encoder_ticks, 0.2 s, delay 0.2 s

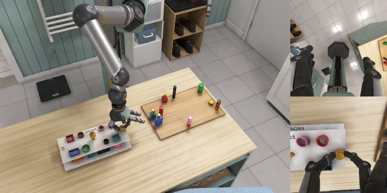R joints 41 134 -86 102 -49 24 38, 77 -713 86, 0 0 -100, 86 51 0, 20, tips 0 -17 145, 23 105 127, 0 21 148, -23 104 128. L joints 143 10 -118 97 -67 50 -96, 484 29 315, 0 0 -100, 0 -100 0, 126, tips 0 76 145, 23 -74 147, 0 -74 147, -23 -74 147. Torso joints 724. Base. Camera 256 -1425 1122, -6 66 -75, 100 10 0
2517,3574,1068,3211,1488,2323,2480,20,0,-17,145,23,105,127,0,21,148,-23,104,128,3674,2163,700,3148,1288,2612,951,126,0,76,145,23,-74,147,0,-74,147,-23,-74,147,724,0,0,2048

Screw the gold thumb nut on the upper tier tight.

2626,3562,1071,3195,1375,2282,3001,6,0,-9,142,23,105,127,0,16,147,-23,104,128,3672,2162,700,3149,1289,2610,952,126,0,76,145,23,-74,147,0,-74,147,-23,-74,147,726,0,0,2048
